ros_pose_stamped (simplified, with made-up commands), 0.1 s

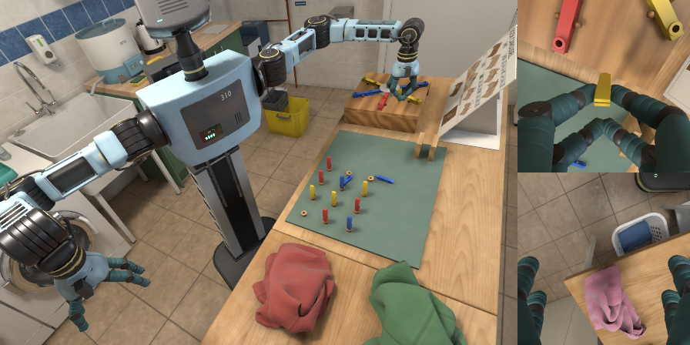R 361 -440 258, 0 0 -100, 0 100 0, 112, tips 19 -66 131, 19 66 131, -19 66 131, -19 -66 131. L 280 640 170, 1 -1 -100, 71 70 -1, 5, tips 18 10 130, 19 -11 131, -19 -5 130, -19 4 130. Base. Camera 802 -257 776, -66 32 -68, 58 79 -19
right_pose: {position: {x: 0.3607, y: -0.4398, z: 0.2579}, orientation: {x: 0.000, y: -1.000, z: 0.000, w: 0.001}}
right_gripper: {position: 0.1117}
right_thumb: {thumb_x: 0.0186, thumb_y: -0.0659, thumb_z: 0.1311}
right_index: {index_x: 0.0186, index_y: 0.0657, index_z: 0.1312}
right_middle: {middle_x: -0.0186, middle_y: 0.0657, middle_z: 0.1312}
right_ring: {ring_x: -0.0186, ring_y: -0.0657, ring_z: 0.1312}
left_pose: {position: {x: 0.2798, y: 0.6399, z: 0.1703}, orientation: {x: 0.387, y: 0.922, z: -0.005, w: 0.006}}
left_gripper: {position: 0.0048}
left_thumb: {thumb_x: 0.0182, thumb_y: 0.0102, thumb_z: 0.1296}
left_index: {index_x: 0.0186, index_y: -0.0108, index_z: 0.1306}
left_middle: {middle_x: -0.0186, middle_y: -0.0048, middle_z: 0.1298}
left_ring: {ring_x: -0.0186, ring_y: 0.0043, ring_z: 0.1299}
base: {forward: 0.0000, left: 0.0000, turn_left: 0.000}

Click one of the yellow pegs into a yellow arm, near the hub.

right_pose: {position: {x: 0.3608, y: -0.4399, z: 0.2580}, orientation: {x: 0.000, y: -1.000, z: 0.000, w: 0.000}}
left_pose: {position: {x: 0.2564, y: 0.7079, z: 0.1727}, orientation: {x: 0.162, y: 0.987, z: 0.001, w: -0.001}}
left_gripper: {position: 0.0000}
left_thumb: {thumb_x: 0.0183, thumb_y: -0.0162, thumb_z: 0.1132}
left_index: {index_x: 0.0186, index_y: 0.0302, index_z: 0.0966}
left_middle: {middle_x: -0.0186, middle_y: 0.0318, middle_z: 0.0980}
left_ring: {ring_x: -0.0186, ring_y: -0.0320, ring_z: 0.0972}
base: {forward: 0.0000, left: 0.0001, turn_left: 0.000}
